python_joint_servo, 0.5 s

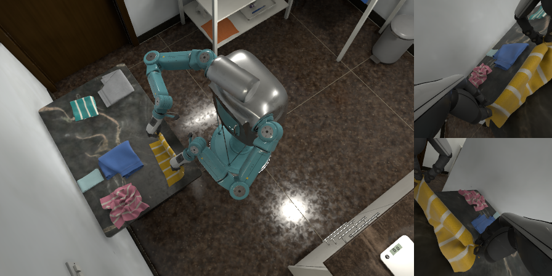R joints 79 50 -70 128 44 -83 64, 507 -160 885, 4 1 -100, 98 17 4, 0, tips 15 36 124, 21 51 126, 4 50 125. L joints 68 23 -59 121 30 -102 60, 507 56 886, 4 0 -100, -98 17 -4, 0, tips 15 -37 124, 21 -50 125, 4 -49 124. Torso joints 208. Base. Camera 620 533 2409, -19 -31 -93, -81 59 -3
right.servo_j([1.383, 0.867, -1.217, 2.238, 0.771, -1.446, 1.112])
right.gripper.move(0.000)
right.move_thumb(0.015, 0.036, 0.124)
right.move_index(0.021, 0.051, 0.126)
right.move_middle(0.004, 0.050, 0.125)
left.servo_j([1.194, 0.403, -1.032, 2.105, 0.521, -1.777, 1.045])
left.gripper.move(0.000)
left.move_thumb(0.015, -0.037, 0.124)
left.move_index(0.021, -0.050, 0.125)
left.move_middle(0.004, -0.049, 0.124)
torso.move(0.208)
base.move(0.000, 0.000, 0.000)

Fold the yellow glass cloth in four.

right.servo_j([1.322, 0.900, -1.273, 2.310, 0.678, -1.427, 1.177])
right.move_thumb(0.016, 0.047, 0.121)
right.move_index(0.020, 0.043, 0.122)
right.move_middle(0.004, 0.047, 0.123)
left.servo_j([1.118, 0.426, -1.084, 2.174, 0.447, -1.772, 1.091])
left.move_thumb(0.016, -0.048, 0.121)
left.move_index(0.020, -0.042, 0.122)
left.move_middle(0.004, -0.047, 0.123)
